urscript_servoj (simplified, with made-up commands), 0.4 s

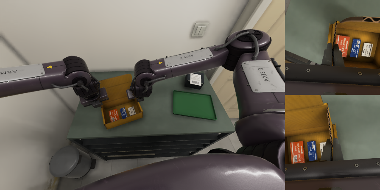R joints 97 33 -109 113 -65 -32 -15, 521 -95 156, 53 2 -85, 2 -100 -1, 2. L joints 104 29 -111 106 -70 -11 -7, 511 105 167, 31 3 -95, 12 -99 0, 2. Torso joints 825. Base. Head -16 52. Camera 131 -20 669, 59 -17 -79, -27 -96 0
right: servoj([1.6910, 0.5791, -1.9076, 1.9693, -1.1376, -0.5585, -0.2612])
right: rq_move(250)
left: servoj([1.8098, 0.5092, -1.9408, 1.8565, -1.2302, -0.1864, -0.1214])
left: rq_move(250)
set_torso([0.825])
set_base([0.000, 0.000, 0.0000])
set_head([-0.2776, 0.9086])

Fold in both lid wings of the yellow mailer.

right: servoj([1.6209, 0.5899, -2.0963, 2.1069, -0.8810, -1.0455, -0.2746])
right: rq_move(255)
left: servoj([1.7656, 0.4778, -2.0508, 2.0704, -1.1968, -0.6363, 0.1205])
left: rq_move(255)
set_base([0.000, 0.000, 0.0003])
